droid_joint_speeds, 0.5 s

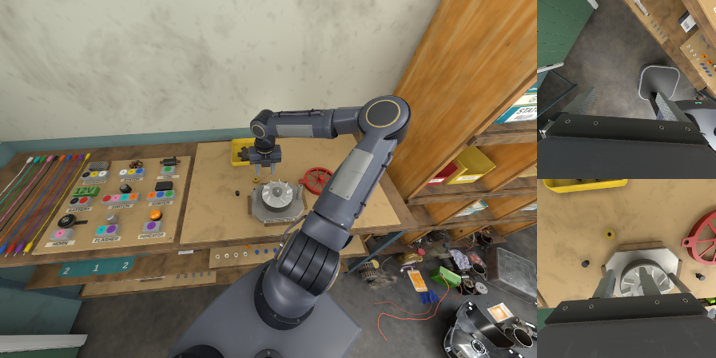R joints -107 -36 -110 106 -58 71 56, 398 -378 147, 0 0 -100, -60 -80 0, 45. L joints 21 -3 -6 94 -18 80 -25, 326 440 327, 0 0 -100, 0 -100 0, 110. Torso joints 582. Base. Head -43 52. Camera 27 -51 739, 45 -42 -79, -68 -73 0

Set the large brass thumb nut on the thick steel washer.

[-0.36, -0.53, -0.22, -0.42, -0.39, 0.07, 0.06, 0.59, 0.00, 0.00, 0.00, 0.01, 0.00, -0.01, 0.00, 0.00, 0.002, 0.000, 0.000, 0.000, 0.00, 0.00]
